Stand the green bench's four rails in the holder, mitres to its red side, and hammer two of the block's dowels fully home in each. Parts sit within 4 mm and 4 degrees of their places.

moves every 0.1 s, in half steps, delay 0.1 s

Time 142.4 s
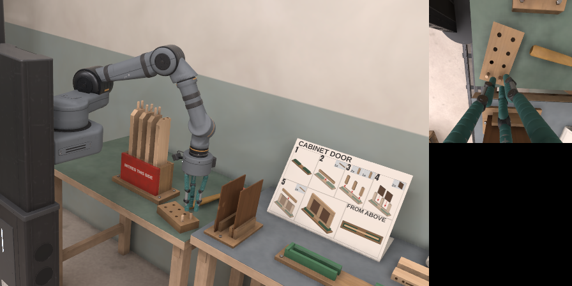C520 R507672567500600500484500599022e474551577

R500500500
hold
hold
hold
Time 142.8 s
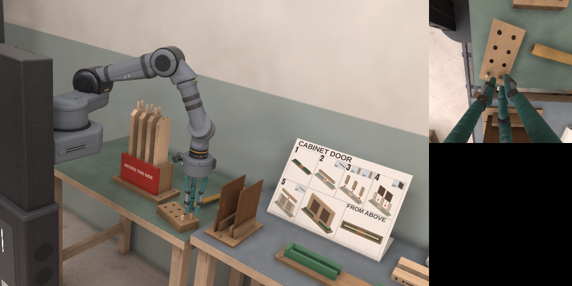C520 R507673567501600499484501599022e474551577

R500502500
R500504500
R500508498
R500510498
R500510500
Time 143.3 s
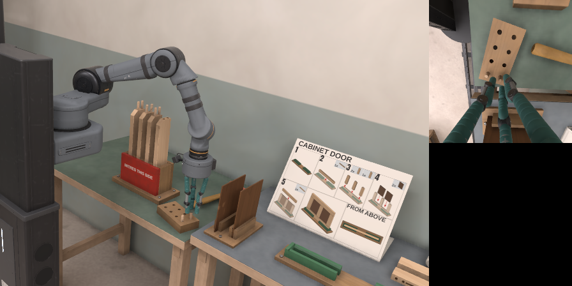C520 R507674566501600499484501599022e474552577

R500510500
R500512500
R500512500
R500510500
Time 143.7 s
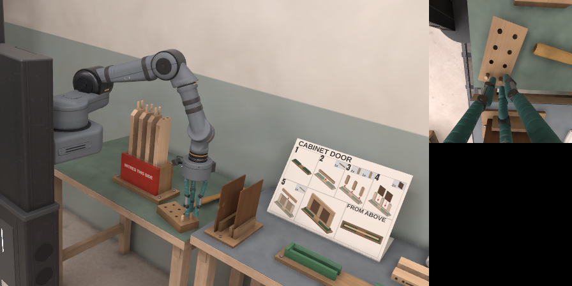C520 R507676566501600499484501599022e475554576

R500508500
R500506500
hold
hold
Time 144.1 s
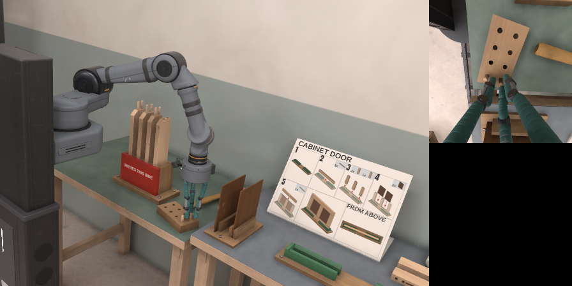C520 R507678566501600499484501599022e476555576

R500500500500500500488
hold
hold
hold
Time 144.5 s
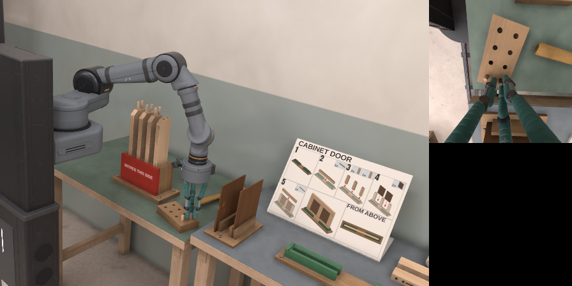C520 R507678566501600499484501599014e476555576

hold
R500502500
R500502500500500500495
R502502500500500500490
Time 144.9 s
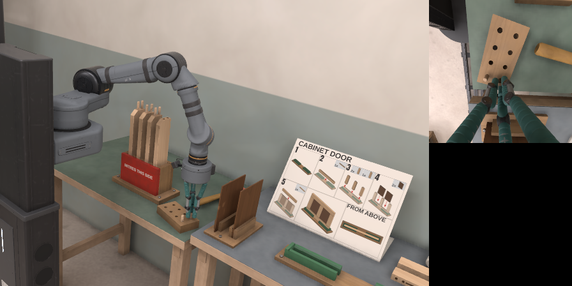C520 R507678566501600499484501599010e476555576

hold
hold
hold
hold
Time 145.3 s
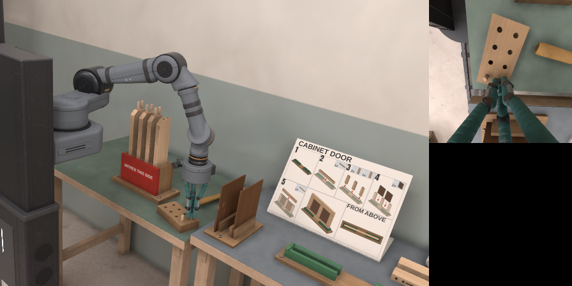C520 R507678566501600499484501599008e476555576

hold
hold
R500492502
R500480504
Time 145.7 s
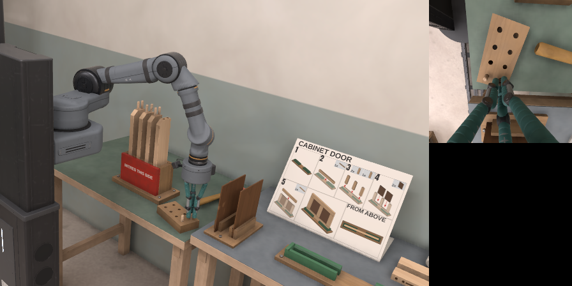C520 R507678566501600499484501599008e476555576

R500462506
R498446512
R493432524500498500500
R483424537500496500500
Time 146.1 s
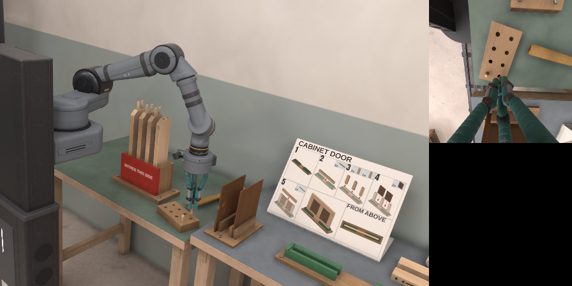C520 R507669569501600499484501599008e473549578

R472420547500494502500
R466418553500492502500
R464416557500492502500
R464416559500492502500
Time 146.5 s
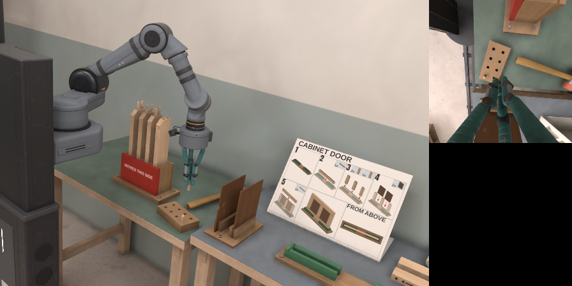C520 R501650579502600499479501598008e462535586

R464416559500492502500
R464418557502492502500
R464418557502492502500
R464416559500492502500
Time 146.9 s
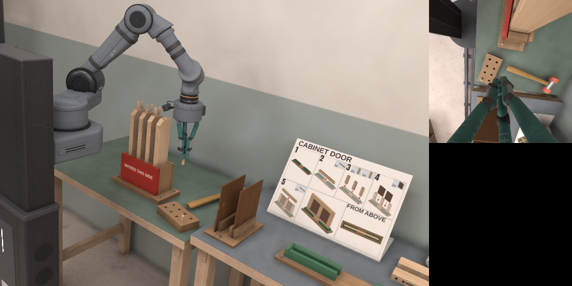C520 R493632592502600500473501596008e448523594

R464416559500492502500
R464416559500492502500
R464416559500492502500
R464416559500492502500
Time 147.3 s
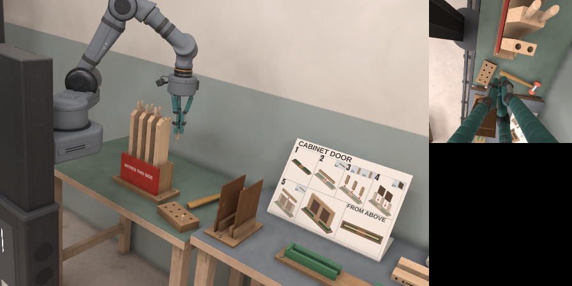C520 R485613605502600500467501594008e433515599

R462424562502492502500
R463436566502492502500
R465462563500492502500
R468484555500492502500
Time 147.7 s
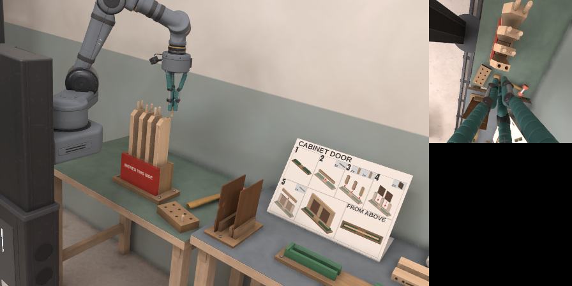C520 R477598619502600500461501592008e421511602

R481498533
hold
hold
R502500500
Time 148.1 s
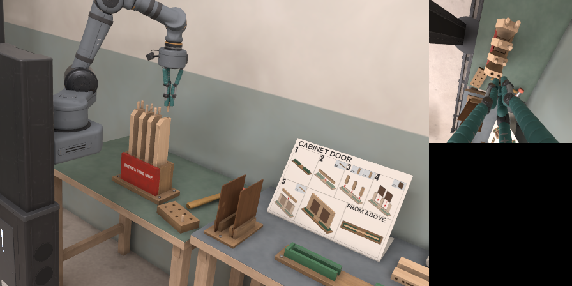C520 R473597625501600500459500591008e419511604

hold
hold
hold
hold
R500502500
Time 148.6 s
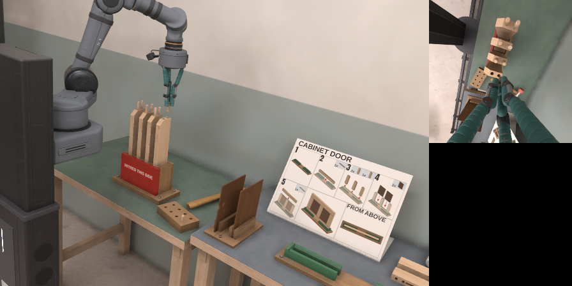C520 R473597625501600500459500591008e419511604

R500506498500502500500
R500510496500504500500
R502514496500504500500
R502516496498506500500
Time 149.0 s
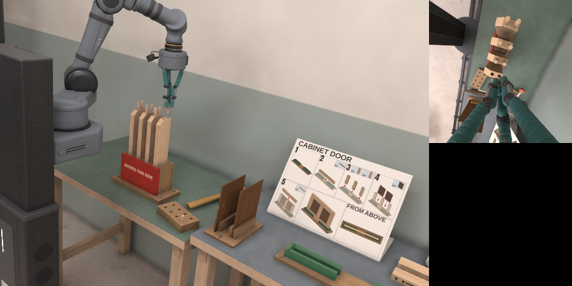C520 R473598624501600500461500592008e419511604

R502516496498506500500
R500516498
R500516498
R500516500
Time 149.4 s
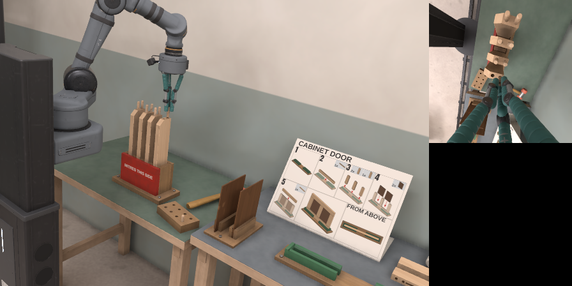C520 R474602624501600499463501593008e420512605

R500514500
R500508500
R500510500
hold
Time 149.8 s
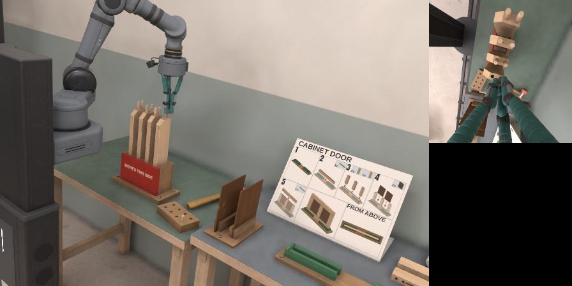C520 R474604623501600500463501593008e421512605

hold
hold
R500510500500500500514
R500514500
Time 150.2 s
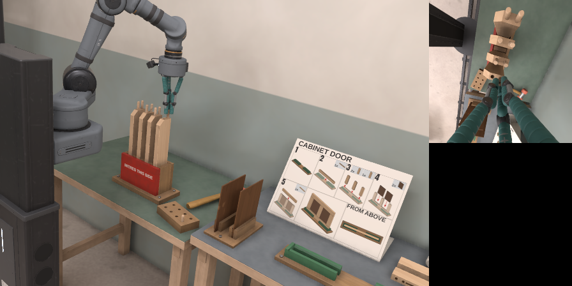C520 R474604623501600500463501593008e421512605

R502512500
R504504498
R504478492500502500500
R507452486
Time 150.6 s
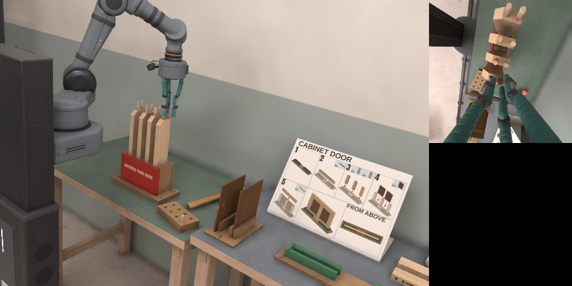C520 R474606623501600500464501593022e422512605

R517448463500504500500
R524464443500506500500
R527508435500506502500
R527550437500506502500
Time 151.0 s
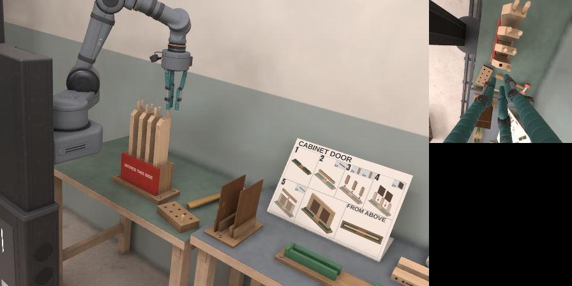C520 R478597614502600500467501594022e421510602

R526576441500506500500
R524584441500506500500e542522488
R524586441498506498500
R522586443498506498500
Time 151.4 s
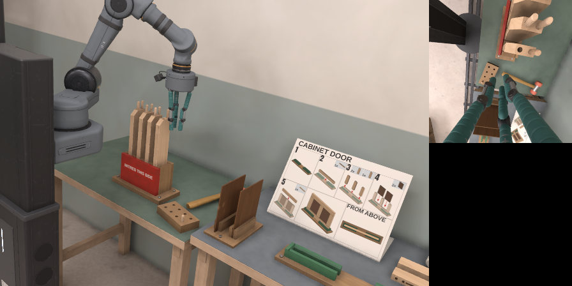C520 R484614600500600500471500596022e430513598

R526588443500506498500
R528588441500506498500
R524586441498506498500
R524586441498506498500
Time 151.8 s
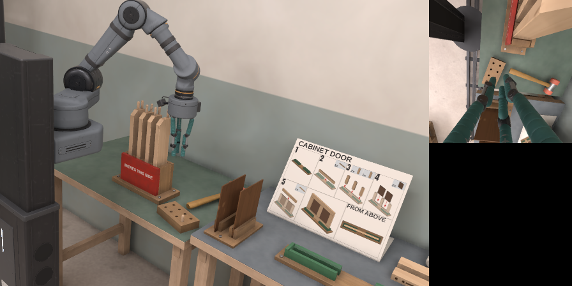C520 R489633587500600500475500597022e443520593

R524584443500504498500
R526586441500506498500
R526584443500506498500
R526586443500506498500
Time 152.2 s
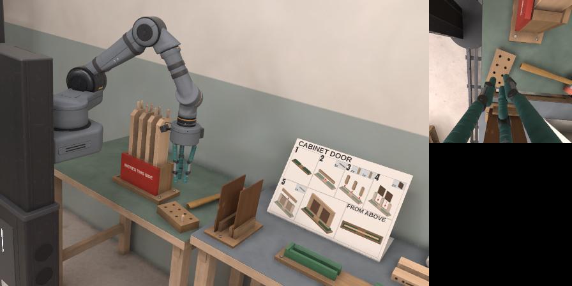C520 R494652574500600500480500598022e457531585

R526582445498506498500
R522576449
R517556463500502498500
R511534476500502498500
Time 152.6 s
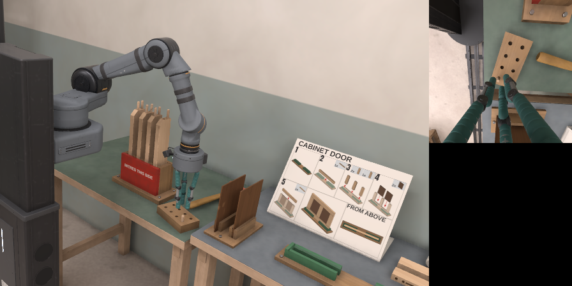C520 R499670563500600499483500599022e469545575

R506514490
R502504498
hold
hold
